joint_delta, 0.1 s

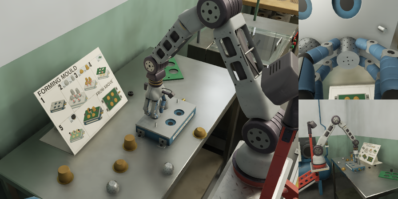R joints 10 28 117 0 34 -100, 749 -82 76, 1 0 -100, 0 100 0, 25, tips 19 -21 146, 18 21 146, -18 21 146, -18 -21 146. Torso joints 430. Base. Camera 185 892 981, 42 -68 -60, -85 -52 0

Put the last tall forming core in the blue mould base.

R500500500500500500503t500498500i500501500m500501500r500498500 B500500500
